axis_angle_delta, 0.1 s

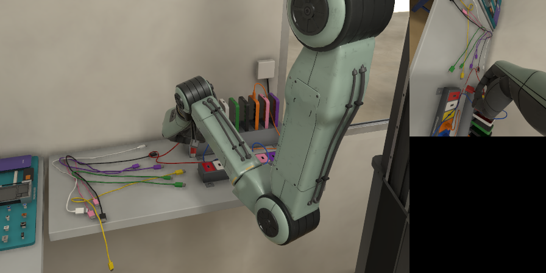R 289 -473 988, -47 -52 -71, 86 -45 -25, 0, tips 23 48 129, 25 62 131, 8 54 75, -14 51 67. Camera 285 672 1612, -2 -88 -47, -100 2 -1

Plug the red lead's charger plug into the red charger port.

position: -1.5 -1.2 0.4; rotation: -0.66 0.14 -0.73 14.6; thumb: 0.5 2.9 -2.2; index: 0.7 -2.8 -2.4; middle: 0.0 0.0 -0.1; ring: 0.0 0.0 0.0
